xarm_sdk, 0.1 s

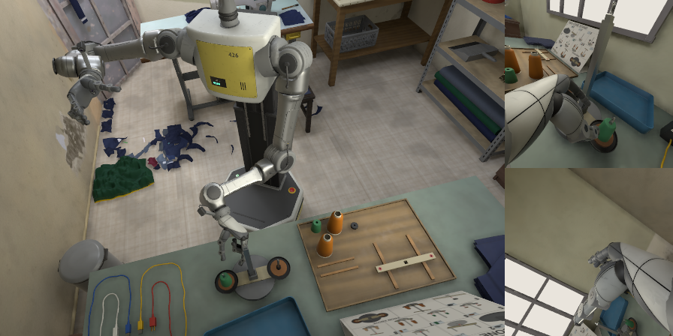R 532 -184 607, 23 97 8, 97 -22 -5, 104, tips 9 -10 133, 25 112 135, 7 113 135, -11 113 131. L 668 205 114, 75 9 -65, 11 -99 -1, 29, tips 13 -19 134, 17 -82 136, 6 -47 78, -11 -43 70. Base. Camera 965 495 1104, -54 -29 -79, -37 92 -9
right.set_servo_cartesian([531.9, -183.8, 606.6, -34.1, -84.7, -68.9])
right.set_gripper_position(850)
right.move_thumb(8.8, -10.0, 133.1)
right.move_index(24.9, 112.2, 134.9)
right.move_middle(6.5, 112.7, 135.3)
right.move_ring(-11.4, 113.1, 131.4)
left.set_servo_cartesian([668.4, 205.3, 114.3, -179.0, -49.4, 5.7])
left.set_gripper_position(240)
left.move_thumb(13.5, -19.2, 133.7)
left.move_index(16.6, -82.2, 135.6)
left.move_middle(6.4, -47.3, 78.2)
left.move_ring(-11.2, -43.2, 70.1)
base.move(0.0, 0.0, 0.0)

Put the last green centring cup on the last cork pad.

right.set_servo_cartesian([532.1, -183.8, 606.6, -34.1, -84.7, -69.0])
left.set_servo_cartesian([622.9, 236.2, 112.7, -178.8, -48.5, 10.5])
left.set_gripper_position(237)
left.move_thumb(13.7, -19.3, 133.7)
left.move_index(16.7, -81.8, 135.6)
left.move_middle(6.7, -47.0, 79.5)
left.move_ring(-11.3, -43.3, 70.5)
